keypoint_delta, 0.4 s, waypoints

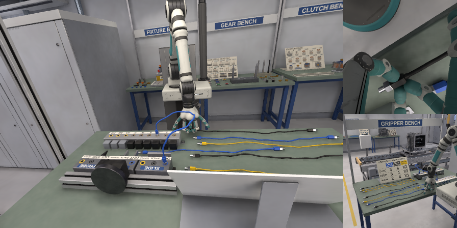R 60 456 762, 1 100 0, -10 0 -100, 13, tips 0 -15 132, 98 -32 140, 8 12 132, -7 11 132, -98 -32 140. Base. Camera 473, -4 41 91, 99 11 0

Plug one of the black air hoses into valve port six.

R479453471536498482537498507t500506496i499500500m498494497r502494497l501500500 B500500500
